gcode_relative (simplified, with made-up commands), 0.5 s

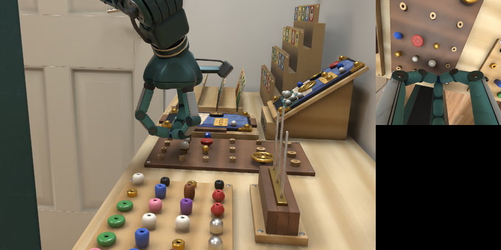R 162 -160 35, 0 0 -100, -73 -69 0, 8, tips 0 -13 136, 11 6 137, -11 6 137. Base. Camera -110 -777 248, 42 86 -27, 90 -44 2

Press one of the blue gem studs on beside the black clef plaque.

G91 G1 X84.4 Y76.2 Z14.7 A0.0 B0.0 C0.0 S0.0
